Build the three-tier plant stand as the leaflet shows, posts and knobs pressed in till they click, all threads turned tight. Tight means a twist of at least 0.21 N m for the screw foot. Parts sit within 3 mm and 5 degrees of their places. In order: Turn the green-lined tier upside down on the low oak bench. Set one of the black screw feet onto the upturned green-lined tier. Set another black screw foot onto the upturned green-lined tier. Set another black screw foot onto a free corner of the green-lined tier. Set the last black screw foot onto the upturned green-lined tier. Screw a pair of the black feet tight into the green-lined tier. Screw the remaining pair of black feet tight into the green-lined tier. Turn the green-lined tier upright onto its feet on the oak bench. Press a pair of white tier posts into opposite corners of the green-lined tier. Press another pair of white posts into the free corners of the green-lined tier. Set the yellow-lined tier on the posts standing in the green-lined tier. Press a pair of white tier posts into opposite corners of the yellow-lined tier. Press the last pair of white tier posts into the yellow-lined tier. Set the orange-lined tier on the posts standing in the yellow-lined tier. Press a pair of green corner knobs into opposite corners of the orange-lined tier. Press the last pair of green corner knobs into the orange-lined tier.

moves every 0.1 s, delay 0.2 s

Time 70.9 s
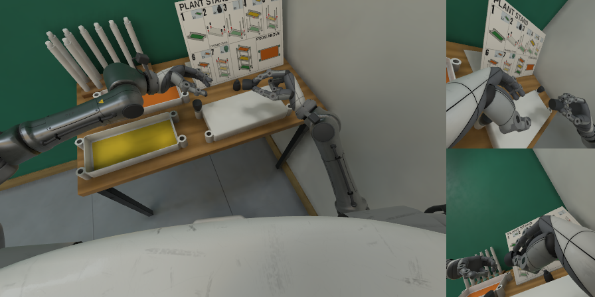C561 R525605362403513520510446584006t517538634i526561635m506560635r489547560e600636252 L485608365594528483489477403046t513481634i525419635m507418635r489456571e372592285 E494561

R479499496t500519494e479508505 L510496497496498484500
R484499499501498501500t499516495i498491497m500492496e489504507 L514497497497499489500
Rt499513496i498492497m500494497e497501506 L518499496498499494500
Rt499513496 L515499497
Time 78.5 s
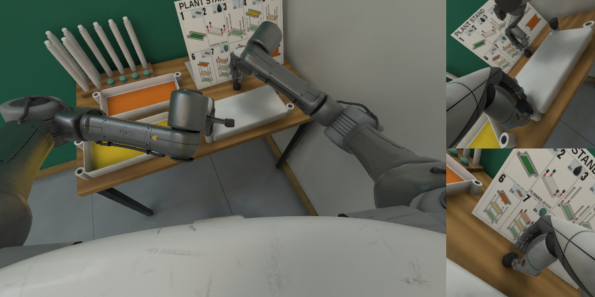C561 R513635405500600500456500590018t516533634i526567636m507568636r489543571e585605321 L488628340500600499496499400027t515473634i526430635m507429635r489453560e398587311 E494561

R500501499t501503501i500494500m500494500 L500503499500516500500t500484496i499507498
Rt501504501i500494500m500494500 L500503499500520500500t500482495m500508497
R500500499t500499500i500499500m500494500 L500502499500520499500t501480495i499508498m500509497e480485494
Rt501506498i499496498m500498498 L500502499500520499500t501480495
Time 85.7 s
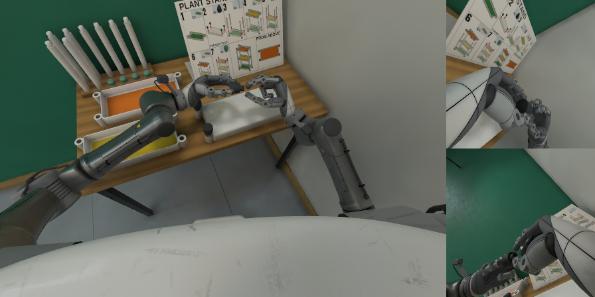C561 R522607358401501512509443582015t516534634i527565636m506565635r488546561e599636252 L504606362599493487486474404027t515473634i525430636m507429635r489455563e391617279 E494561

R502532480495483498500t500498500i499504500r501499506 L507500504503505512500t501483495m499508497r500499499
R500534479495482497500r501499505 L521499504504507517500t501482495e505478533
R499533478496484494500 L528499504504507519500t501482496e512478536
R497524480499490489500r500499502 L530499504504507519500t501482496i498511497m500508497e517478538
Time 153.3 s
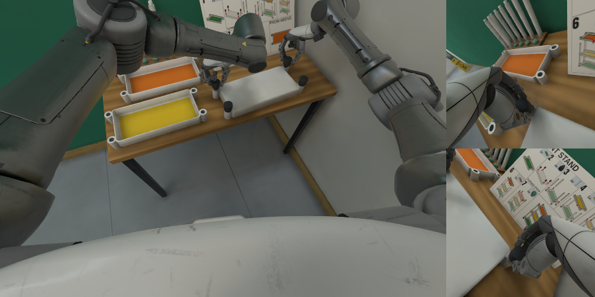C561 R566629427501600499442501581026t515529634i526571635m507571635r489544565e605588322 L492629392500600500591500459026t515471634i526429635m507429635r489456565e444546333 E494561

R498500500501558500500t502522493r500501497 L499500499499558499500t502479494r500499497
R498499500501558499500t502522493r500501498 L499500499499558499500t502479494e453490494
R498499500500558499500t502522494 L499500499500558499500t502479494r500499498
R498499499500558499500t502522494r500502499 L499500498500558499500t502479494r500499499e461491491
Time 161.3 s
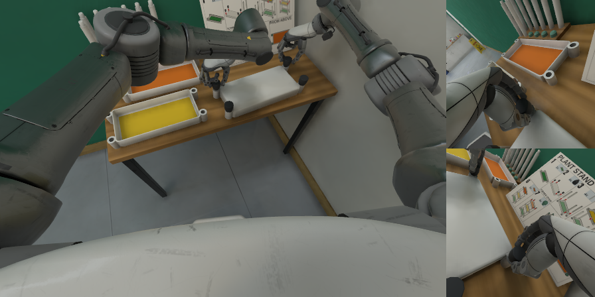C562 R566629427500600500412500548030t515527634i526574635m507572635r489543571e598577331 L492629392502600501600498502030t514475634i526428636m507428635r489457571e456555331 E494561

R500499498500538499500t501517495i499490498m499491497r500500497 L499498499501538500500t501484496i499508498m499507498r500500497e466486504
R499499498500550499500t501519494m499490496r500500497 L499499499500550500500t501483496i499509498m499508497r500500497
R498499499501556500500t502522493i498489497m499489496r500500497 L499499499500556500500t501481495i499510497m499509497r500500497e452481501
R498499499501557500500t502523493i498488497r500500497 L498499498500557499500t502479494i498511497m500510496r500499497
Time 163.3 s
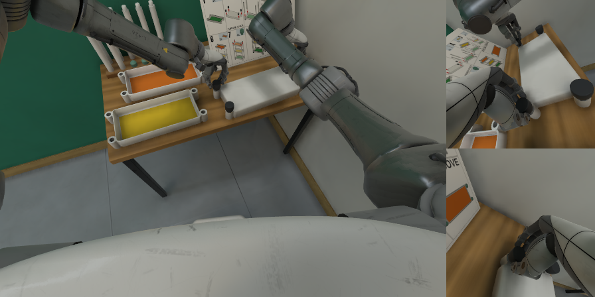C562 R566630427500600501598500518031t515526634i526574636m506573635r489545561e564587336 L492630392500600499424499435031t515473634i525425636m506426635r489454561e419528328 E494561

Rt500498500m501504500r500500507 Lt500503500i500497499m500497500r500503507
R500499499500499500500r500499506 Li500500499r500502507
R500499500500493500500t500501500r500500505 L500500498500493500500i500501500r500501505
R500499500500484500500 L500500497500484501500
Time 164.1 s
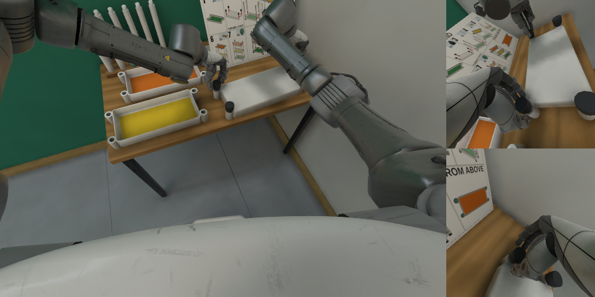C562 R566630428500600500583500556040t514523634i526579636m507578635r489543571e579593331 L492630392500600498457498410040t514477634i525421636m506421635r489457571e412540328 E494561

R500499499500441501500 L501499499501441500500e541514510
R500499499500441502500 L501500499501441501500
R500498499500442502500 L500499499501442501500e554514508
R501497499500442502500 L500499498500442501500
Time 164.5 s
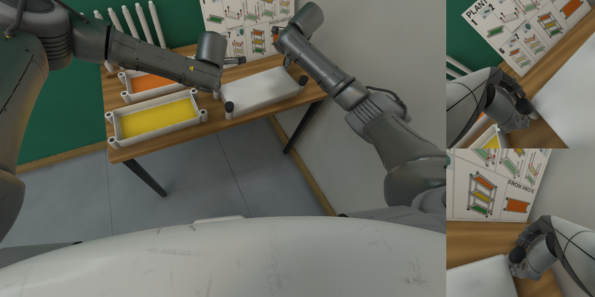C561 R566630427500600499515501599040t514523634i526579636m507578635r489543571e599594323 L492630392502600500537499407040t514477634i525421636m506421635r489457571e424547331 E494561

R500497500500443502500 L500499499500443501500
R500497500500445502500t500501500i499498500m500499500 L500500498499444501500i500502500m500501500e556519497
R499497500500453502500t501504500i499494500m500496500 L500500498499452501500t500497501i500505500m500504500
R499496500501462502500t501505500i500494500m500495500 L500499498500463501500t501493501i500506500m500508500
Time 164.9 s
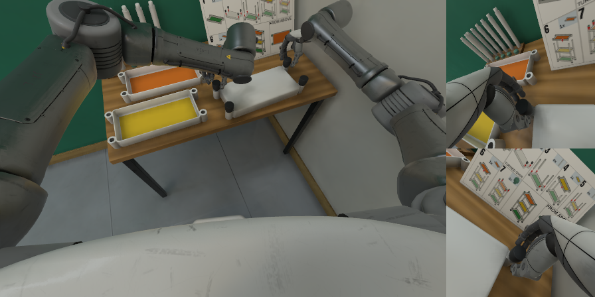C561 R566631427501600498439502579040t514523634i526579636m507578635r489543571e605583325 L492630392502600501592499462040t514477634i525422636m506422635r489457571e444554332 E494561

R498496499500474502500i500494500m500495500 L500499498500475501500t502490500i500506500m500505500
R498496498500484501500t501504500i500499499m500495500 L499499498500485501500t501495500i500506500m500505500
R499497497500495500500t500499500m500495500 Lt500497499i500502499m500502499
R499498497500503500500t500506499i500495499m500498499r500500499 L498499498500503500500t501488497i499505498m500506498r500500498
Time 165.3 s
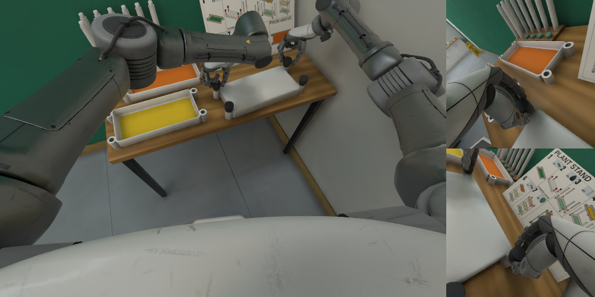C562 R566630427499600499413500549030t515527634i526573636m507572635r489543571e598576331 L492630392501600501600499501029t515473635i526428636m506427636r489457571e456558330 E494561

R500498497499514500500t501515496i499490498m500495497r500500497 L499499498500514500500t502479494i499509497m500509496r500500497
R500499498500524500500t502521495i499489498m499493497 L498499499500524500500t502477493i498511497m500510496r500500497e480492504
R500499498500536499500t501517496i499491498m499494498r500500497 L499499499500536500500t502477493i498512497m500510496r500500497
R499499498500547499500t501516496r500500497 L499498499500547500500t502477493r500500497
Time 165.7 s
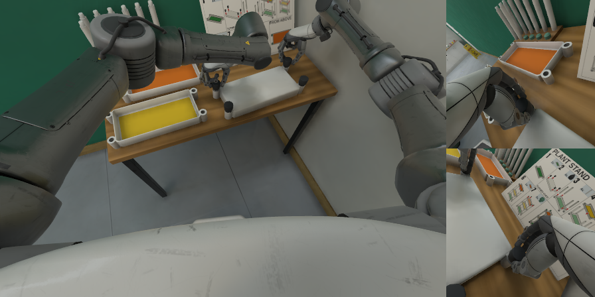C562 R566630427499600499422500563027t515529634i526572635m507571635r489543569e603579328 L492630392500600501599500485026t515471634i526428635m507429635r489457569e451556331 E494561

R499499498501554500500t501518494i498489497m500493497r500500497 L499499498500554499500t502478493r500500497e453483503
R498499499501556500500t502521494i498488497m500492497r500500497 L498499499500556499500t502478493r500499497
R498499499501557499500t501521493r500501497 L499499499500557499500t502478493r500499497
R498499500501558499500t501521493r500501497 L499499499500558500500t502478493r500499497e452488494
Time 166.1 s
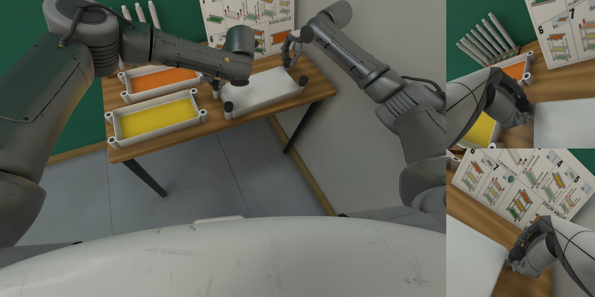C561 R566630427498600499481501598026t515529634i526572635m506570634r489543565e606588321 L492631392501600501565500424026t515471634i525428635m507429635r489456565e433550332 E494561

R498498500500558499500t501521493m500493497r500501497 L499499498500558500500t502478493r500499497
R498498499500558499500t501521493 L500499498499558499500t502478493e461487492
R499498499499558498500t501521494r500501498 L499499499499558499500t501478493r500499499
R499498499499557498500t501521494 L499499499499558499500t501478493r500498499e485478495
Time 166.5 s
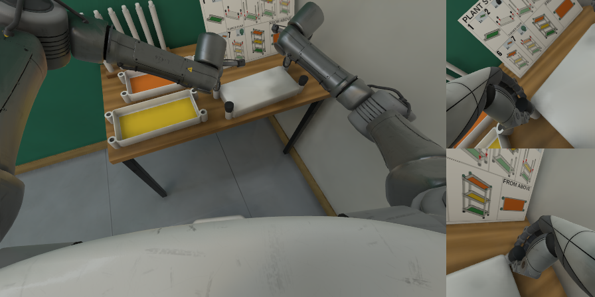C561 R566630427497600501558501581026t515529634i527572635m506570634r489545562e591594326 L492630392500600499491499400026t515471634i525428635m507429635r489455561e416544329 E494561

R499498498499549498500t501521494r500502499 L499499499500549499500t501478493
R499498498499536498500t501520494i498490497m500494498 L499499499500536499500t501481495i499511497m500510497e519467503
R500498498499522498500t500509498i499495499m500497499r499500500 L499498499500521499500t500491498i499505499m500504499r500501500
R500498498499510499500t500499500i500501500m500501500r500499500 L499498500500510499500t500500499i499500500m499500500
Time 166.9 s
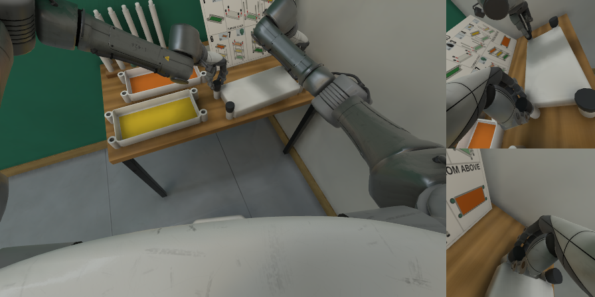C562 R566630427499600501596501527026t515529634i526571635m507570634r489547560e569589335 L493630392499600499430499429026t515470634i526428635m507429635r489453560e414534328 E494561

Lt500501500i500499500m500499500
Ri500501500m500501500 L499499499
R500498498500500500500t500500499i500501500m500501500 Li500499500m501499500
Rt500499500i500502500m500502500 Lt500501500i500498500m500498500
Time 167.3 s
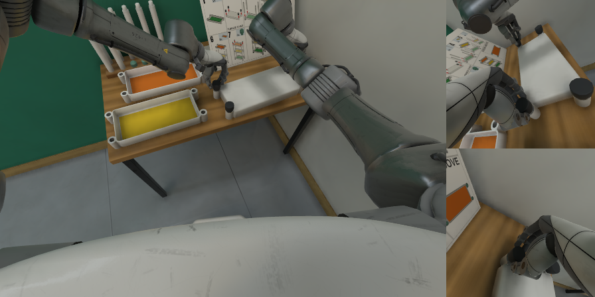C562 R566630427500600500598500518030t515526634i527573636m507571634r489546560e565587336 L492630392500600499424500435030t515472634i526426636m507427635r489454560e417530328 E494561

Rt499495500i500507500m500506500r500499502 Lt499505500i499495500m500495500r500501502
Ri499505500r500499506 Lm500494500r500501506
Rt500498500m500504501r500497507 Lm500497500r500502508
Rm500502501r500499506 Lr500502507
R499499500500494500500r500500505 L501499498500494500500i500501500r500501505
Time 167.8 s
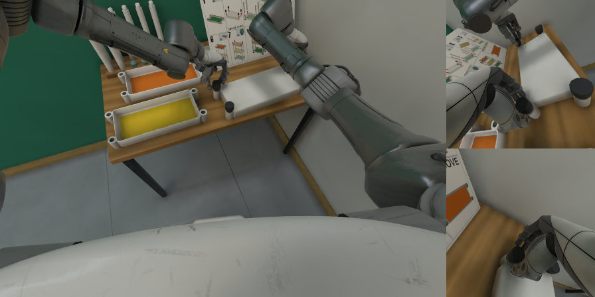C562 R566630427500600500598500518040t514522634i526578636m507577635r489544566e565587336 L492630392500600499424499435040t514477634i525421636m507421635r489456566e417530328 E494561

R499499501500486500500 L501499497500486500500
R500499501500471500500r500500503e533513489 L500500497500471501500e483535498
R500499500500456500500 L499499499500456501500r500500501
R501500498500445501500 L501499500501445500500e510531504
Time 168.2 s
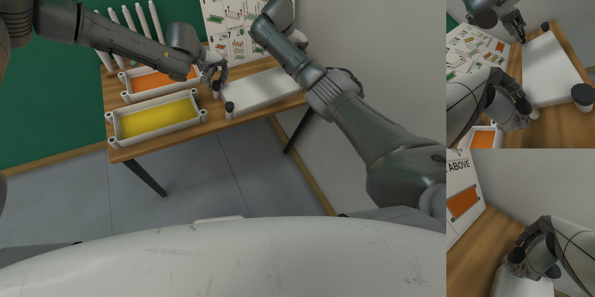C562 R566630428500600500593500538040t514523634i526578636m507578635r489544571e572590334 L493630391500600498439498421040t514477634i525422636m507421635r489457571e412537327 E494561

R501499498500442501500 L501498500501442500500
R501499499500442501500 L501499500501442500500e539516510
R500499499500441501500e547492484 L500500499501442501500
R500498499500441502500 L500500499501441501500
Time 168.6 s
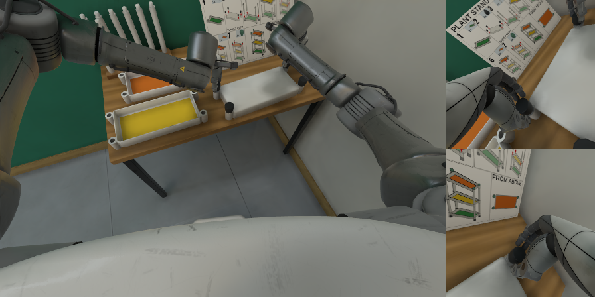C561 R566631428501600499548500588040t514523634i526578636m507578635r489543571e590594327 L492631392502600499503499400040t514477634i525422636m507421635r489457571e415546329 E494561

R500497499500442502500 L500498498500441501500
R500498499500443502500 L500500498500443501500e558518502
R500497500500444502500i500499500 L500500498500444501500i501501500
R500496500500451502500t501503500i500496500m500496500 L500499498500451501500t501496500i501505500m500504500
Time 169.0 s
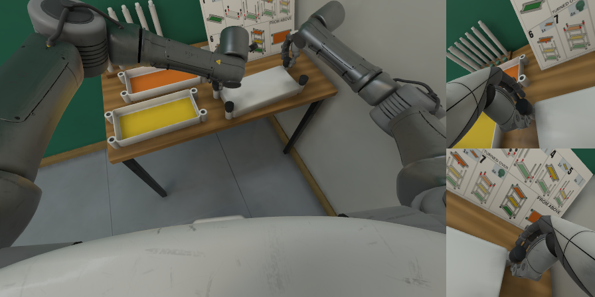C561 R566631427501600498459502591040t514523634i526578636m507578635r489543572e607585323 L492630392502600501581499442040t514477634i525422636m507421635r489457571e438553332 E494561

R498496500500460502500t501507500i500495500m500495500 L499500497499460501500t501493500i500506500m500505500
R497496499500472501500t502509500i500495500m500495500 L499499498499472501500t501495500i500506500m500505500
R498497498500482501500t501504500i500494500m500495500 L499499498500483501500t501496500i500506500m500505500
Rt500499500i500498500m500499500 Lt500501500i500502500m500505500
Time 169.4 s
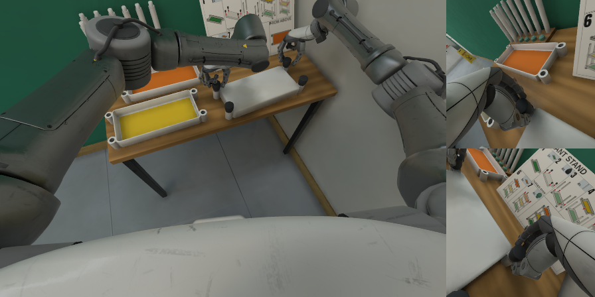C562 R566631428501600499416501554030t515528634i526574636m507574635r489543572e600576330 L492630392501600501600499496030t515473634i526427636m507426635r489457571e454559331 E494561

R499498497500501500500t500508498i499494498m500496498r500500498 L499499498500501500500t500494499i499504499m500502499
R500498497500512500500t501518495i499492497m500493497r500500497 L499499498500511500500t501485496i498507497m500505497r500500497e492496502
R500498497500522500500t502523493i499490497m500491496r500500497 L499499498500522500500t502479494i498510497m500507497
R500499498500534499500t502522493r500500497e516523481 L499499499500535500500t501484496i499508498m500505498r500500497
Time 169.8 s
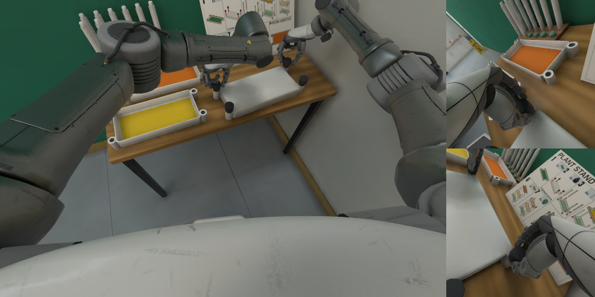C562 R566631427500600499415501553027t515528634i526572635m507571635r489544570e601576330 L492630392501600501600500496028t515473634i526429636m507428635r489457571e454559331 E494561

R499498498500547499500t502521494i498488497m500490497r500500497 L498499500500547500500t501483496i499510498m500507498r500500497
R498498499501555500500t502521494r500500497e501532483 L498499499500554500500t501481495i499511497m500508497r500500497e452483503
R498498499502557500500t502521494r500500497 L499499499500557499500t502479494i498512497m500509497r500500497
R498499499501557500500t502522494m499491497r500501497 L499499499499558499500t502478493i498513496m499510496r500499497e450483497
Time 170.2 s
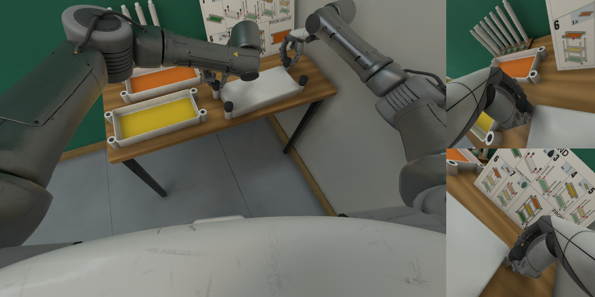C561 R566630427500600498461502592026t515529634i526572635m507571635r489544566e607586322 L492630392500600501580500440027t515471634i526429636m507428635r489457566e438553332 E494561

R498499499501558499500t502522494r500501497 L499499498499558499500t502478493r500499497
R498499499500558499500t502522494r500501497 L499499498500558499500t502478493r500499497e454488492
R499499499500558499500t502522493r500501498 L499499499500557499500t502478494
R499498500500558498500t502522493r500501498 L499499499500558499500t502478494m500509497r500499498
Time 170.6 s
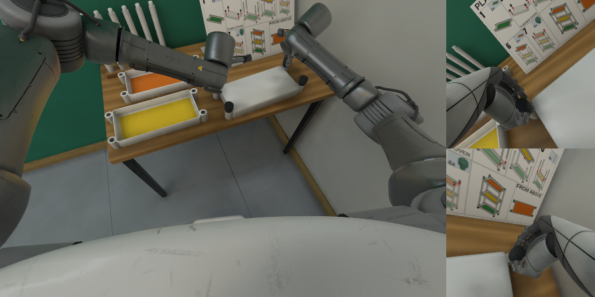C561 R566631427498600500530501595026t515530634i526572635m506571635r489545563e599594322 L492630392500600499522499402026t515471634i526429636m506429635r489456563e424548331 E494561

R500498499500558498500t502522493r500501499 L499500499499558499500t502478494e484479495
R499498498499549498500t502522493m500492497r500501499 L498499499500550499500t501478493r500498499
R500498498499537498500t502521493i498490497m500493497 L498499499500537499500t501480494i498512496
R500498498499523498500t501510498i499495499m500496499 L498499500500522499500t500490498i499506499m500505499r500499500
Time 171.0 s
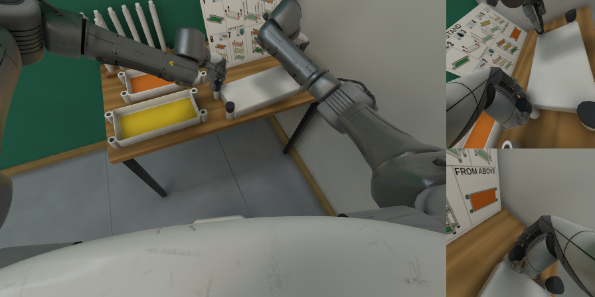C561 R566631427498600501592501539026t515529634i526572635m506570635r489546560e572592333 L493630392499600499439498421026t515471634i526429636m506428635r489454561e412538328 E494561

R501498498500511499500t500501500i500501500m500500501r500499500 L498498500500510499500t500501500i500501500m500501500r500501500
Rt500499500m500501500 Li500499500m500499500
Ri500501500 L499499499t500501500
R500498498499500499500i500501500m500501499 L500499499500500500500m500500499
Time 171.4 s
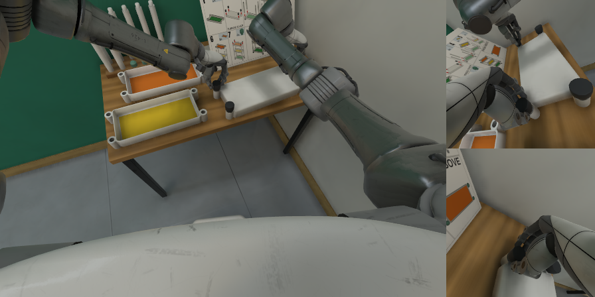C562 R566630427499600501598500518029t515526634i526573635m506571636r489545560e565588336 L492630392500600499424500435029t515472634i527427636m506427636r489454560e416531328 E494561

Rt500500499i500502500m500502500 Lt500502500i499500500m500499500
Rt499497500i500505500m500506500r500500501 Lt499505500i499495500m500495500r500501502
Rt499496500m500506500r500499506 Lt499505500i499493499m500494500r500501505
Rm500505500r500498508 Li500495499m500496500r500502507
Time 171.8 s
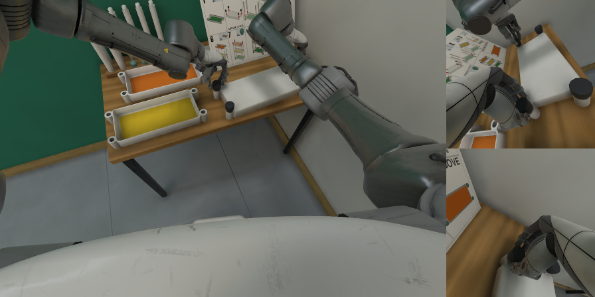C562 R566630427500600501598500518033t514525634i526575635m506573635r489545560e564587336 L492630392500600499424499435033t514474634i526425636m506425635r489455561e416531328 E494561

R499499499500498500500t500499500r500499508 L500500498500498500500t500501500i500499500m500499500r500501506
R499499500500492500500 L500501498500492500500r500501505
R499499501500482500500r500500503 L500501498500482501500r500500504e488525499
R499499501500465501500e541516485 L500500499500465501500i500501500
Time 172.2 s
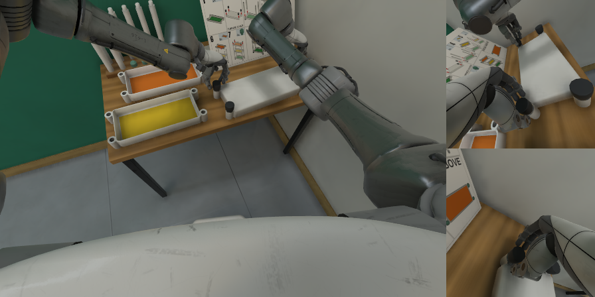C562 R566630427500600500597500523040t514522634i526578635m506578635r489544569e565588335 L492630392500600499427499432041t514477634i526421636m506421635r489457569e414534328 E494561

R501499499500450501500 L500498500501450500500e499536501
R502500498500443501500 L500498500501443499500
R501499498500441501500 L501498499501441500500e531519508
R500500498500441501500 L501501499501441500500
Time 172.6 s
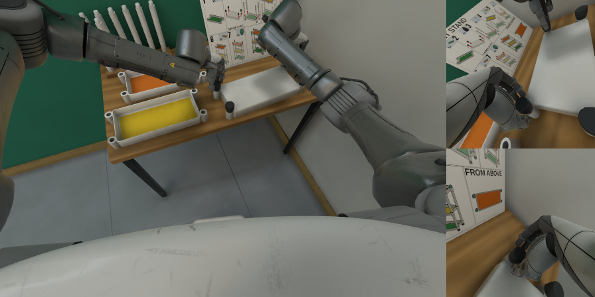C561 R566631428500600500567500575040t514522634i526578635m506578635r489543571e585595328 L492631392501600499480499402040t514477634i526421636m506421635r489457571e413547328 E494561

R500499499501441502500 L501500499501442501500e550513509
R500497499501442502500 L500499499500442501500
R500497499500442502500 L500498498500442501500
R500498499500443501500 L500500498499443501500e559518501
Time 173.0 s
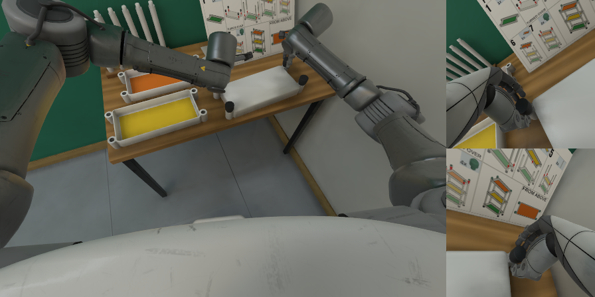C561 R566631428500600500490501599040t514522634i526578635m506578635r489543571e603591322 L492631392502600500558499419040t514477634i526421636m506421635r489457571e430552332 E494561

R500497500500446502500t500502500i500498500m501499500 L500500498499446501500t500498500i500502500m500501500
R500496500500454502500t501505500i500495500m501495500 L500499498499454501500t501495500i500506500m500505500
R498495500501465502500t501508500m500492500 L499499497500465501500t501492500m500508500
R498496499500477501500t501504500i500495500m500496500 L499500498500477501500t501496500i500506500m500505500
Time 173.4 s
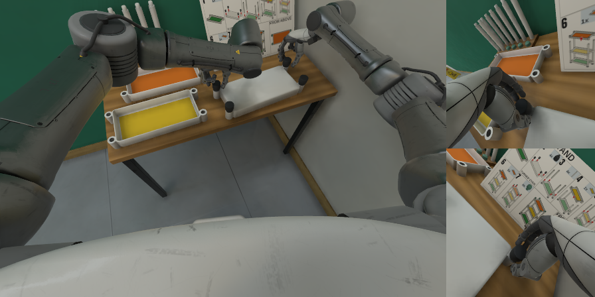C562 R566631428500600499425501567036t514524634i526576635m507577635r489543571e603580327 L492630392502600501598498480036t514475634i526424636m506422635r489457571e449558331 E494561

R498497498500486501500t501504500i499500500m500496500 L499499498500487501500t500501500i500505500m500505500
R499497498500496500500t500504499i499497499m500498499 L499499498500497500500t500496499i500503499m500501499
R499498497500505500500t501513497i499493498m500495498r500500498 L499499498500505500500t501486497i499506498m500505498r500500498
R499498497500516500500t502521494i499489497m500491496r500500497 L499499498500515500500t502482496i499506498m500506498r500500497e489495503
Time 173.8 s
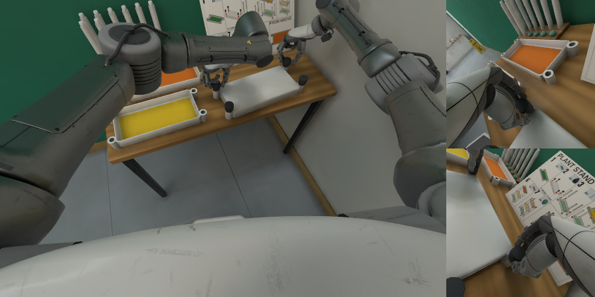C562 R566631428499600500412499548029t515528634i526574636m507572635r489543571e598576331 L492631392501600501600499503030t515474634i526428636m506428636r489457571e456560330 E494561

R500499497500526500500t502522493i499489497m499490496r500500497 L499499499500526500500t501484496i499507498m500506498r500500497
R500499498500539499500t502522493i498488497m499490496r500500497 L499499499500539500500t501484496i499509498m500508498r500500497
R499498498500549500500t502521493r500500497 L499499499500548500500t501482495i498510497m500509497r500500497
R498498499501554500500t501521494m500490497r500500497 L498499499500554500500t502480494i498512497m500510496r500500497e452483502
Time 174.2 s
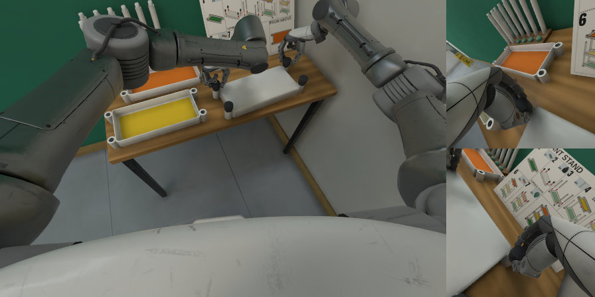C562 R566631427500600499428500569026t515530634i526573635m507571634r489544568e603579327 L492630392501600501597500476027t515471634i526428635m506428635r489457568e450558331 E494561

R498499499501556500500t501521493r500501497 L499499499500557499500t502478493m500510496r500499497
R498499499501557499500t501521493r500501497 L499499499500558499500t502478493r500499497e449486496
R498498499501558499500t501522493r500501497 L499499498500558499500t502478493r500499497
R498498500500558499500t501522493 L499499498500558499500t502478493r500499497e456488492
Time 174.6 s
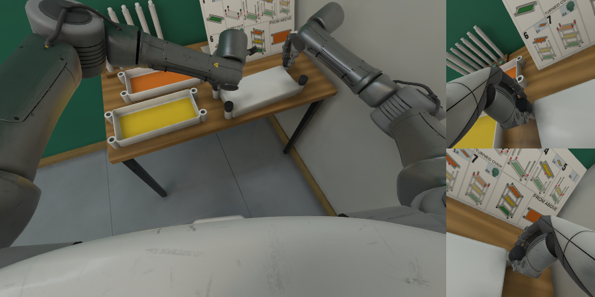C561 R566631427499600500505500600026t515530634i526573635m506571635r489544563e603590322 L492631392500600500545500411026t515470634i526428635m507429635r489456564e426551331 E494561

R499498500500558499500t501522493r500501498 L499499499499558499500t502479493
R499498499499558499500t501522493 L499499499499558499500t502479493r500499499
R499498498499557498500t501522493i499489497r500502499 L499500499499556499500t502479493i498513496r500499499e488475496
R499498498499546498500t501522493 L499499499500546499500t502479494
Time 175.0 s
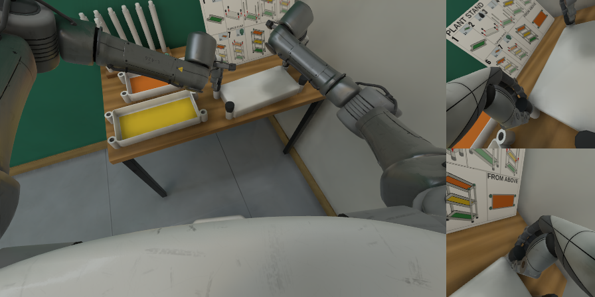C561 R566631428498600501576501565026t515529634i525572635m507570635r489545561e584594329 L492631392499600499466498406026t515470634i526428636m507428635r489455561e412545328 E494561

R500498498499533498500t501518495i499491498m500493498 L499499500500533499500t501483495i498510497m500509497
R501498498499519499500t500507498i499497499m500497499r500499500 L499498500500518499500t500493498i499504499m500503499
R501498498499509499500t500501500i499501500m500501500 L499498500500507499500t500500499i500499500m500499500r500501501
R500498498t500499500 L499499500500502500500t500501500
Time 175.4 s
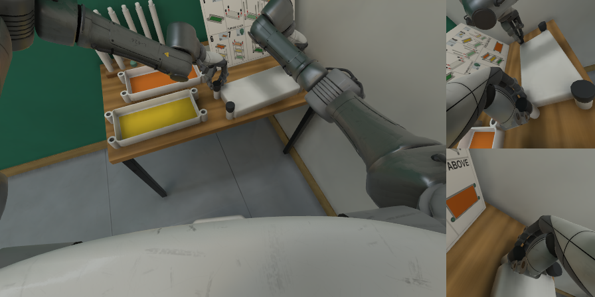C562 R566631427499600501598501520027t515528634i526572635m507570635r489547560e566587336 L493631392500600499425499434027t515471634i526428635m507428635r489454560e415533328 E494561

Ri500502500m500501500 L499499499i500499500
Rm500501500 Lt500501500m500499500
Rt500499500i500503500m500503500 Lt500502500i500498500m500498500
Rt499496500i500505500m500506500r500499503 L500499498t499504500i500495500m500495500r500500502
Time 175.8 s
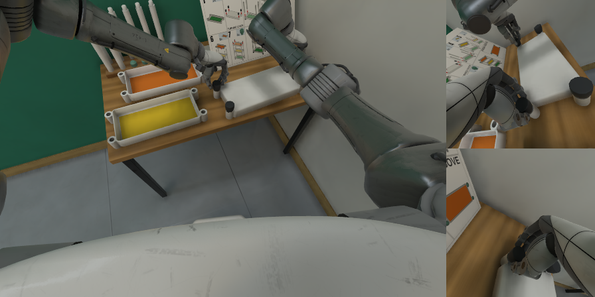C562 R566631427500600500598500518031t515526634i526574635m507572635r489546560e565586336 L492631392500600499424499435031t515472634i526425636m507426635r489455561e416532328 E494561

Rt499495500i500504500r500499506 Li499494500m500495500r500501506
Rt500497500m500504500r500499507 Li499497500m500497500
R500499499500499500500r500499506 L500499498500499500500r500501506
R500498499500493500500t500501500r500499505 L501500498500493500500t500501501i500501500r500501505
R500498500500484500500 L501500498500484500500
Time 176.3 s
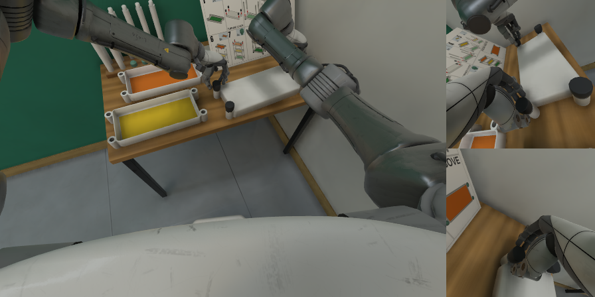C562 R566631427500600500598500518040t514522634i526578635m507578635r489544567e565586336 L492631392500600499424499435039t514476634i526420636m507421635r489456567e416532328 E494561

R500499500501468500500e538516486 L500500498500468500500i500501500e486535498
R500499500500453501500r500500501 L500498500501453500500
R501499498500444501500 L501498500501444500500e513530504
R501499499500441501500 L501499499501441500500
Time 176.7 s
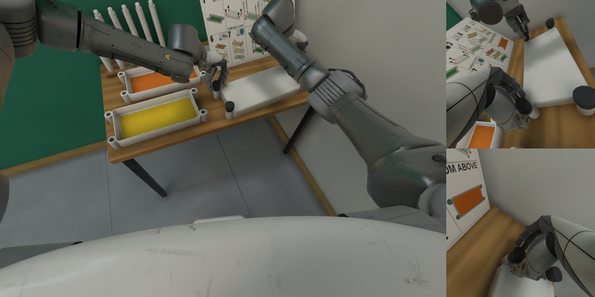C562 R566631428500600500588499548039t514523634i526578635m507578635r489544571e579592331 L493631392500600498448498415040t514477635i526421636m507421635r489457571e411544327 E494561

R501499499500441501500e553496479 L500499499501441500500e540515509
R500499499500442501500 L500500499500442500500
R500498499501441501500 L500499500500442501500e555514508
R500498499501442502500 L500500499500442501500
